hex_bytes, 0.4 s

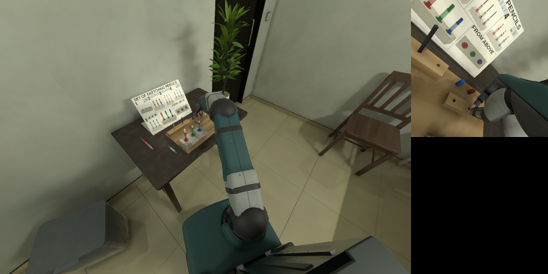R -32 674 816, 18 97 13, -47 -4 88, 0, tips 15 38 124, 16 56 125, 6 44 69. Base. Camera 728, 0 75 66, 100 0 0

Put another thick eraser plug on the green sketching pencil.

7EE8017A2800800800FFF7FF7BF8197FA84381C8018027D4800800800
